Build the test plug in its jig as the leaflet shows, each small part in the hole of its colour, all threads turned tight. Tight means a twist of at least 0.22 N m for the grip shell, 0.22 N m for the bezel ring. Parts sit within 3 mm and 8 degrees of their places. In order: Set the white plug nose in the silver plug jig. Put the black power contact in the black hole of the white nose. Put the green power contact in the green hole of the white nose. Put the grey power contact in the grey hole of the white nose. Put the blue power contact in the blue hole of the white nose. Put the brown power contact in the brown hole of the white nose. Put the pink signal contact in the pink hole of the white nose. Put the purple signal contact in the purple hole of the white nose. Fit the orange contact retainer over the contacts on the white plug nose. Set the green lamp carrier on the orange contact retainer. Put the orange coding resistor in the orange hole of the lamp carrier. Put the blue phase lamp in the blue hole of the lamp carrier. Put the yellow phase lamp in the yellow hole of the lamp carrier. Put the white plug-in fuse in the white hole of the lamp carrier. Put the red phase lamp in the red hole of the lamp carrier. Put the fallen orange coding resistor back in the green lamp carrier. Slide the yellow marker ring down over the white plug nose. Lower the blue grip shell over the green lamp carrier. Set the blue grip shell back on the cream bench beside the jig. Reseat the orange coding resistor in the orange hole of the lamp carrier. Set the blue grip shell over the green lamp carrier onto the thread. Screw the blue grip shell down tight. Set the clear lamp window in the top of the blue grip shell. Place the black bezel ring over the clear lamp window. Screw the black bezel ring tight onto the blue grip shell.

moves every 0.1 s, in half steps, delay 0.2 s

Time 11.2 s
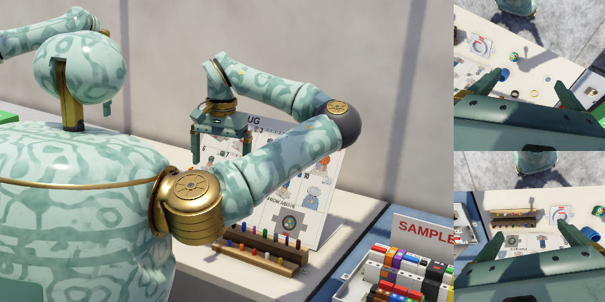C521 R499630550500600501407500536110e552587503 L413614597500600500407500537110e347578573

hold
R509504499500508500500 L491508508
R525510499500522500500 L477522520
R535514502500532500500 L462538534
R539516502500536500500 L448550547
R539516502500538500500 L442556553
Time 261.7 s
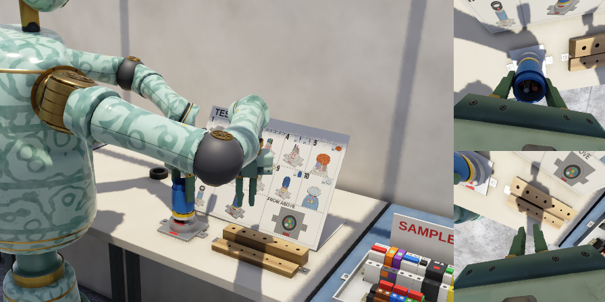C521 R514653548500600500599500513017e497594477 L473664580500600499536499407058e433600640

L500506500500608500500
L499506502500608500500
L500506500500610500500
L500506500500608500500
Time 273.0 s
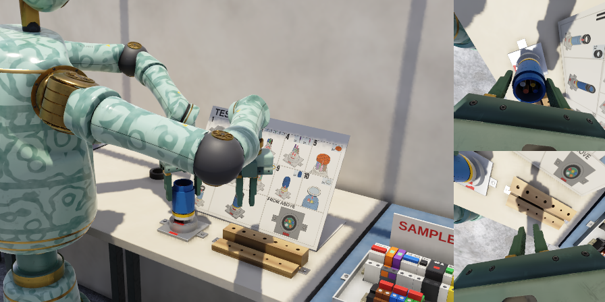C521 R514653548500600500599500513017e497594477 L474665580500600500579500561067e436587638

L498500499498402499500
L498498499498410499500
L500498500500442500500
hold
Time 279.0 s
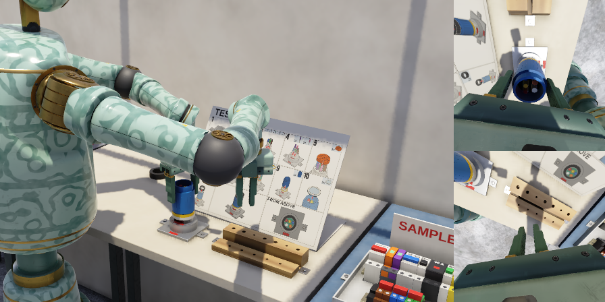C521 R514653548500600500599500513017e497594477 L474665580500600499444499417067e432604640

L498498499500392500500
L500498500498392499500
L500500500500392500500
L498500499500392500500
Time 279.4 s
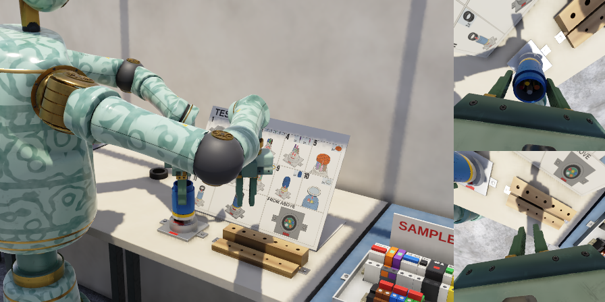C521 R514653548500600500599500513017e497594477 L474665580500600500524499403067e433599640

L500498500500394500500
L500498500500392500500
L500500500500392500500
L500500500500394500500
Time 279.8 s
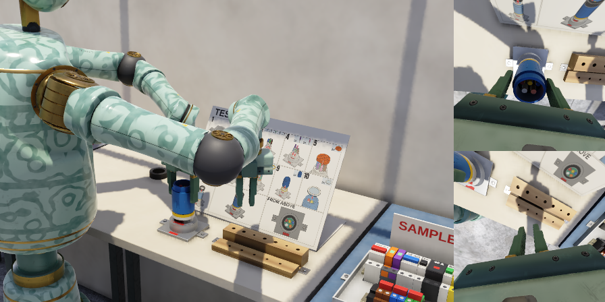C521 R514653548500600500599500513017e497594477 L474665580500600500588500453067e435594640

L498498499500392500500
L498498499500394500500
L498500499498392499500
L500500500498392499500
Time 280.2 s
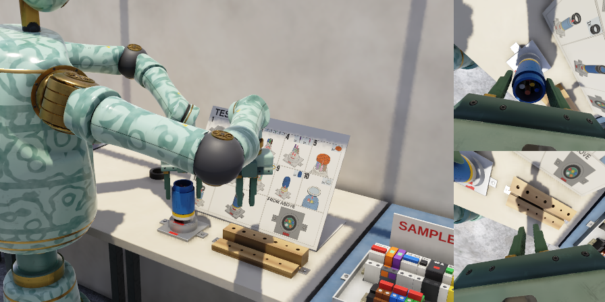C521 R514653548500600500599500513017e497594477 L473665580500600500595500532067e436588639

L500498500500394500500
L500498500500392500500
L500498500500400500500
L498500499500440500500
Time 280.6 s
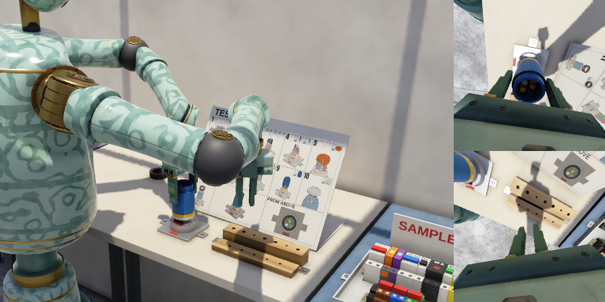C521 R514653548500600500599500513017e497594477 L474665580500600500539500592067e437583637

L498500499
L500498500500498500500
L500498500500500500497
hold
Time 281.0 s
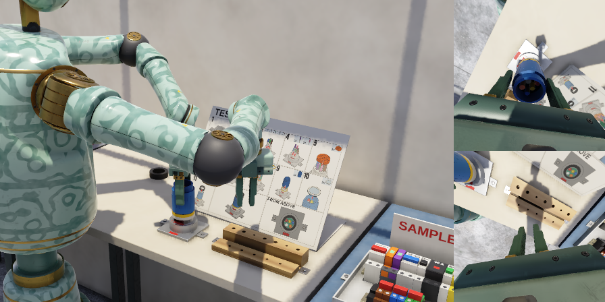C521 R514653548500600500599500513017e497594477 L474665580500600500513500599067e437581636

L498500499500500500497
hold
L500500500500500500497
hold
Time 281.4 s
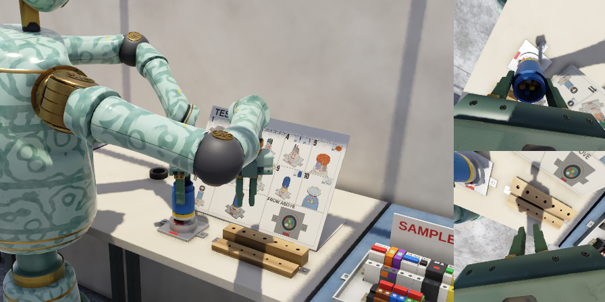C521 R514653548500600500599500513017e497594477 L473665580500600500513500599061e437581636

L500498500500500500497
hold
hold
L500498500500500500496
L500498500500500500508
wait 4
L500502500498518499490
L498506499500538500500
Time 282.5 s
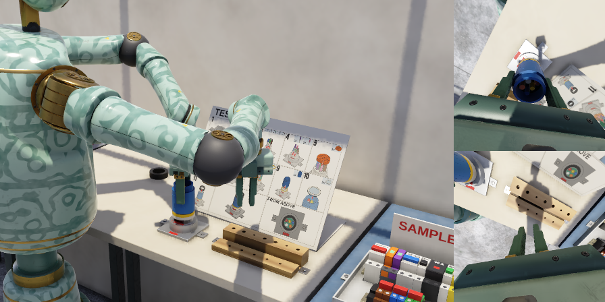C521 R514653548500600500599500513017e497594477 L474665580499600500513500599059e437581636

L498506499500566500500
L500506500500592500500
L500506500500604500500
L500508500500606500500
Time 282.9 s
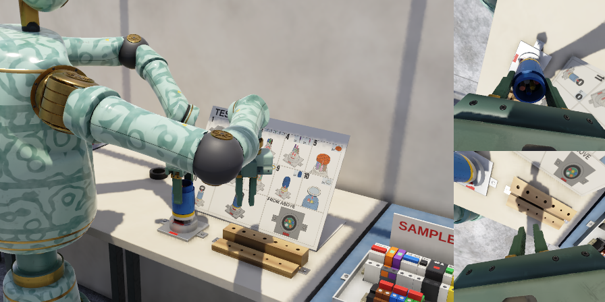C521 R514653548500600500599500513017e497594477 L474665580500600500549500587058e436585637

L498508501500606500500
L499508502500606500500
L499506502502606501500
L499506502502604501500
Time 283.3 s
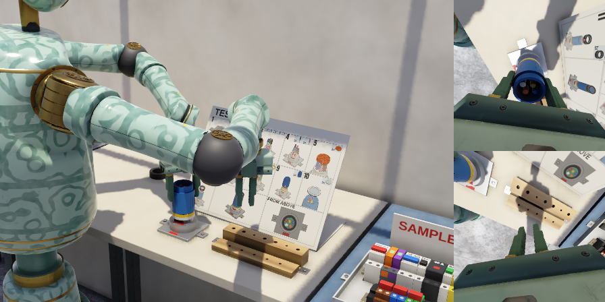C521 R514653548500600500599500513017e497594477 L474665580500600499597500525058e435591639

L499508502502606501500
L498508501500606500500
L499508502500604500500
L500506500502606501500
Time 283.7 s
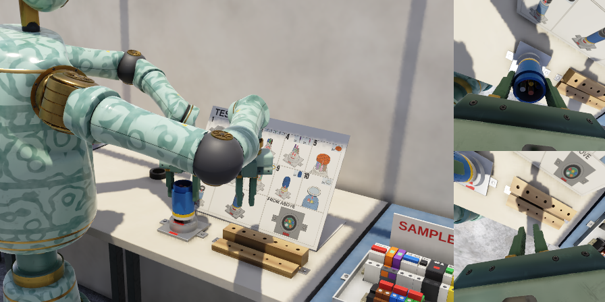C521 R514653548500600500599500513017e497594477 L474665580500600499585500448058e434596640

L498508501502606501500
L498508501500604500500
L499508502500606500500
L499508502502604501500
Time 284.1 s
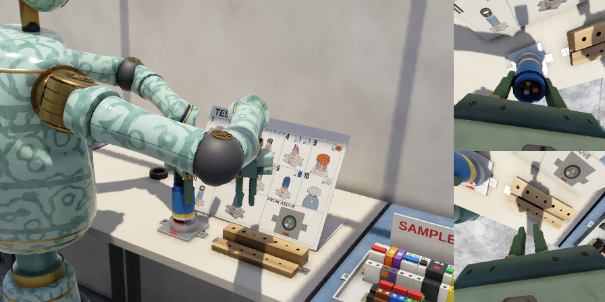C521 R514653548500600500599500513017e497594477 L474665580500600499522499403058e433601640

L498508501502606499500
L498508501501602498500
L499506502500576500500
L500506500500552500500
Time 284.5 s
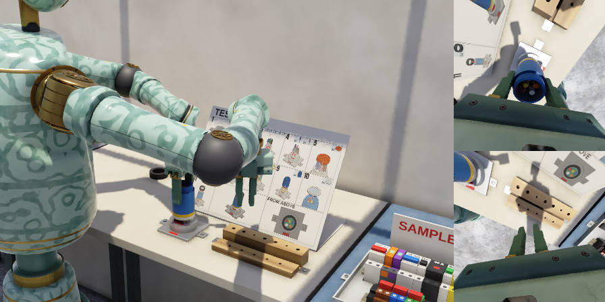C521 R514653548500600500599500513017e497594477 L474665580500600499446499416058e432605640

L498506499501538498500
L498506499501528498500
L500506500500516500500
hold
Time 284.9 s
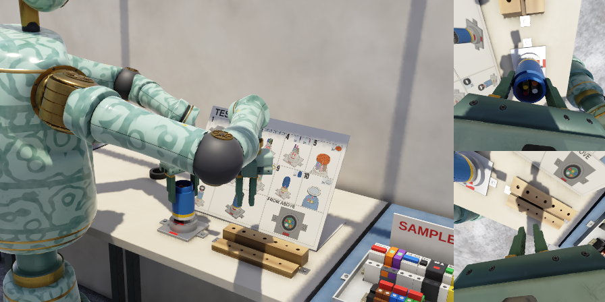C521 R514653548500600500599500513017e497594477 L474665580500600499419499442058e431606640

hold
L498506499501514498500
L498506499501524498500
L498506499500518500500
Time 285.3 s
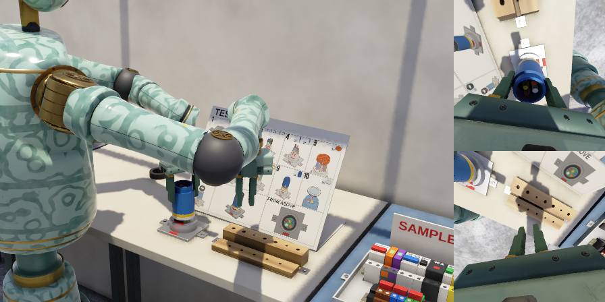C521 R514653548500600500599500513017e497594477 L474665580500600499416499447058e431607640

hold
hold
L498506499500496500500
L498508499500486500500
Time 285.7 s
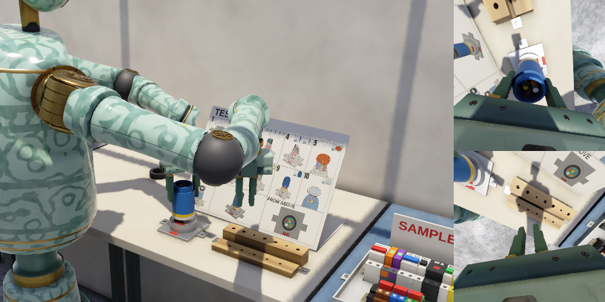C521 R514653548500600500599500513017e497594477 L474665580500600499411499454058e431607639

L498510499501486498500
L498514499
hold
L500514500500500500515
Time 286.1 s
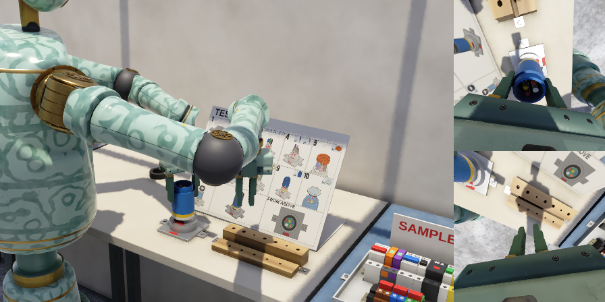C521 R514653548500600500599500513017e497594477 L474665580500600499415500448058e431607639

hold
hold
L498502499
hold
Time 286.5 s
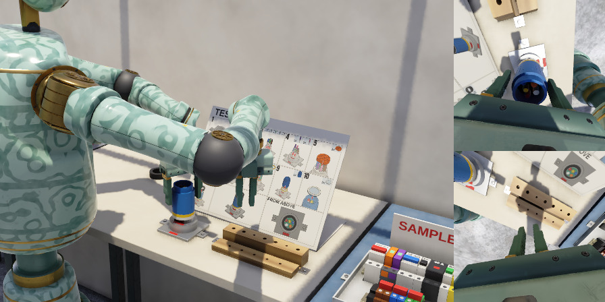C521 R514653548500600500599500513017e497594477 L474667580500600499415499448073e431608639

hold
hold
L500480500
L498458499
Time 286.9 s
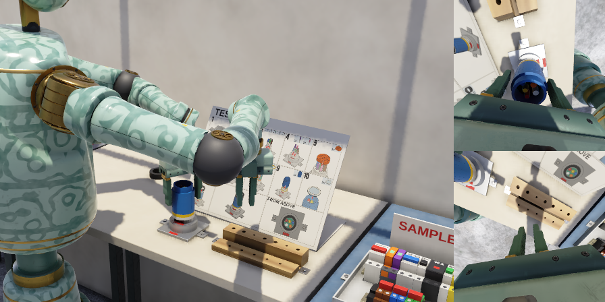C521 R514653548500600500599500513017e497594477 L474667580500600499415500448073e431608639

L498438499
L497430503500498500500
L483438520500492500500
L463458539500486500500
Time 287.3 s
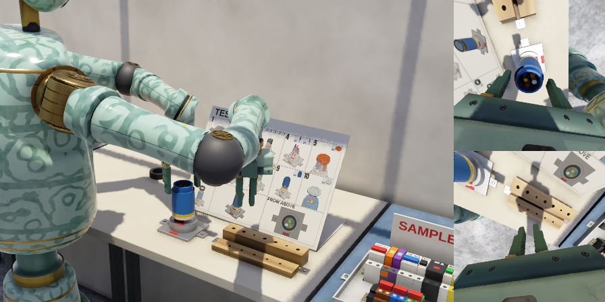C521 R514653548500600500599500513017e497594477 L473655580500600499415500447073e433599641

L448486555500482500500
L440510565499478502500
L437520571499478502500
L435522568501478502500
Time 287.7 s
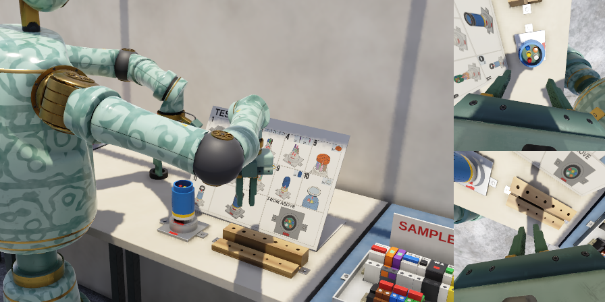C521 R514653548500600500599500513017e497594477 L463651592501600499423500436073e426595655

L435524570501476502500
L435526570502476501500
L435528568502478501500
L435528568499478502500
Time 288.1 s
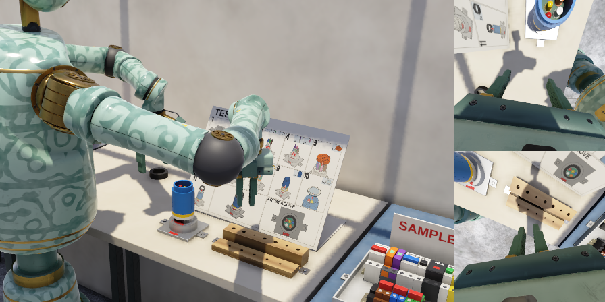C521 R514653548500600500599500513017e497594477 L449656607501600500435500424073e413597670

L438526565499478502500
L441524562502480501500
L454518549502484501500
L470512530500490500500
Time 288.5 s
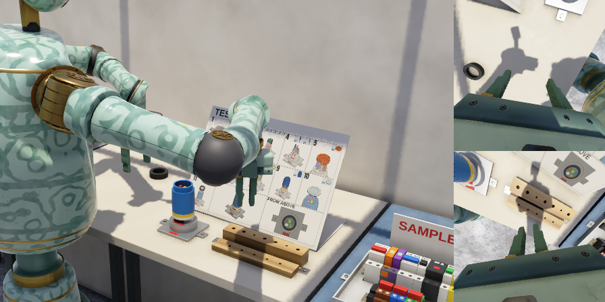C521 R514653548500600500599500513017e497594477 L435662621500600500448500414073e394599681

L486506517500494500500
L496502505
hold
hold
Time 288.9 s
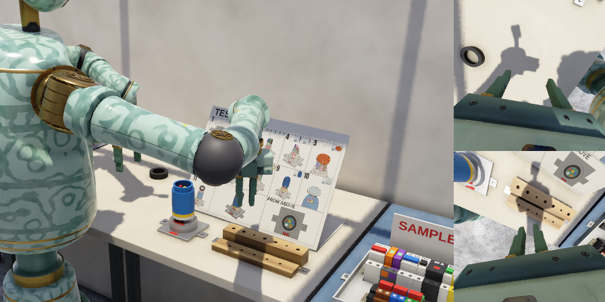C521 R514653548500600500599500513017e497594477 L432663626501600500453500412073e388600684

R500498500 L498498499
R500488500e498492499 L500490500e501488498
R498472499e498474501 L500474500e501468496
R498460499e496460501 L498458499e501452496
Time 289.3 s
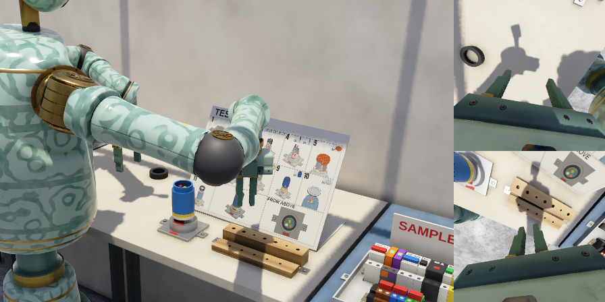C521 R514652548500600500599500513017e497594477 L432662626500600500453500412073e388599684

R498450499e498454501 L498450499e501444498
R500454500e498458501 L500456500e499450498
R500462500e496460501 L500462500e497456495
R499462502e496458501 L500460500e497456495
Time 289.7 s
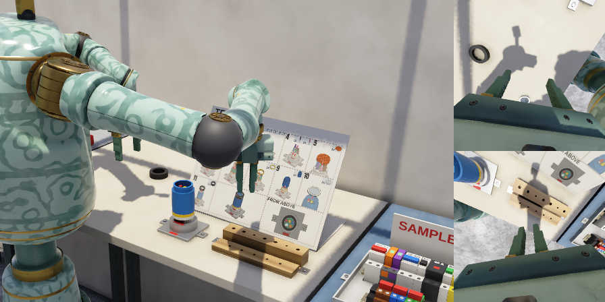C521 R514642548500600500599500513017e497584477 L431653626500600500453500412073e388587683

R498460501e498458501 L498460499e497456495
R498466499e498460501 L498466499e499458496
R500478500e496466501 L500478500e499468496
R500492500
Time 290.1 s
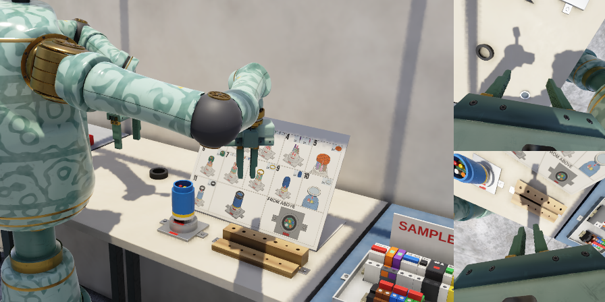C521 R514634548500600500599500513017e496575478 L431644626500600500453500412073e387577682

hold
hold
hold
hold
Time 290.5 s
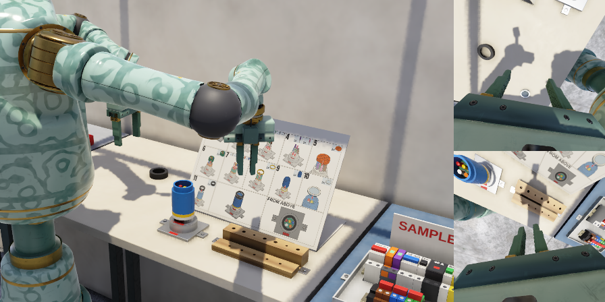C521 R514633548500600500599500513017e496573478 L432644626500600500453500412073e387576682

L477514508500500500503
L452530519
L431544527500502500500
L417554531
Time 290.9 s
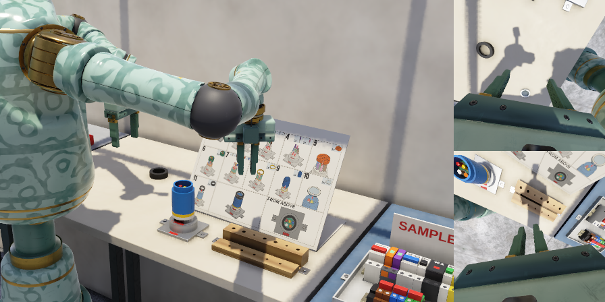C521 R514633548500600500599500513017e496573478 L427647628500600500453500412076e382578683

L414556534502502501500
L412558534
L412556534
L414556534499502502500
